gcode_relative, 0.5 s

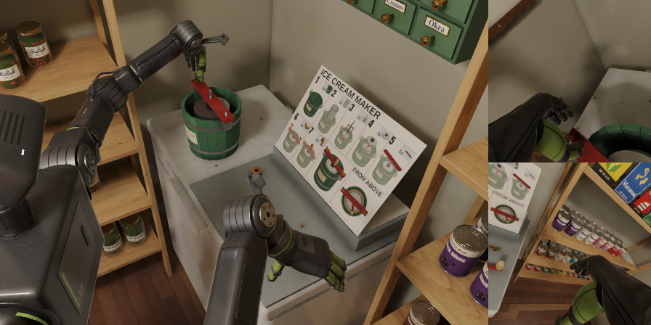R 523 -51 1147, 0 0 -100, 100 0 0, 96, tips 15 -12 123, 21 106 124, 4 106 125, -13 107 122, -28 104 102. L 322 792 1072, 1 0 -100, -5 -100 0, 46, tips 18 -16 124, 21 -78 125, 4 -78 125, -13 -78 122, -27 -80 109. Base. Camera 384 -481 1852, 5 72 -69, 100 -7 0

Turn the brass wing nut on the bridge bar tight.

T1 G91 G1 X0.0 Y-0.2 Z0.2
T2 G91 G1 X-13.7 Y3.6 Z-0.8 A-0.4 B-0.3 C-1.1 S49.1
T2 M100 (thumb) -3.4 0.2 0.1
